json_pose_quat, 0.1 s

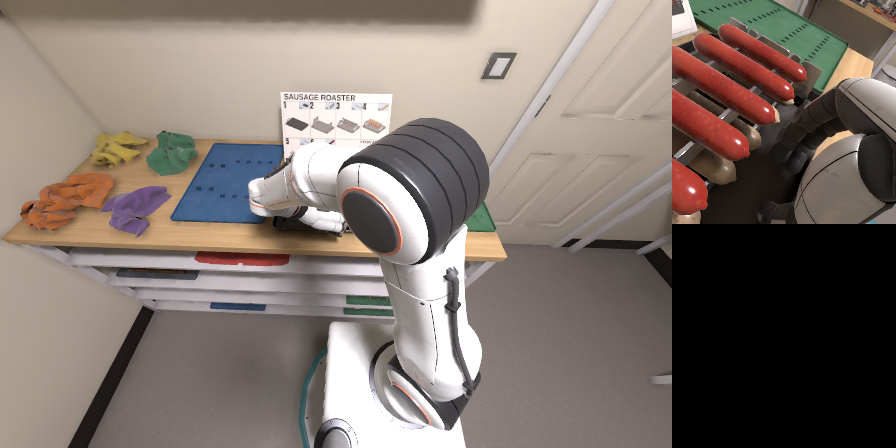R 497 203 899, 25 -3 -97, 17 -98 8, 43, tips 21 35 177, 34 98 178, 9 98 178, -14 57 94, -30 55 85. Base. Head 3 53. Camera 15 162 1535, 60 3 -80, 5 -100 0
{"arm": {"position": [0.497, 0.203, 0.899], "rotation": [0.028, 0.988, 0.089, 0.124], "gripper": 0.043, "thumb": [0.021, 0.035, 0.177], "index": [0.034, 0.098, 0.178], "middle": [0.009, 0.098, 0.178], "ring": [-0.014, 0.057, 0.094], "little": [-0.030, 0.055, 0.085]}, "base": [0.000, 0.000, 0.000], "head": [0.052, 0.926]}

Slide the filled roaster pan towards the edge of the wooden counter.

{"arm": {"position": [0.497, 0.202, 0.887], "rotation": [0.026, 0.988, 0.090, 0.124], "gripper": 0.042, "thumb": [0.021, 0.034, 0.177]}}
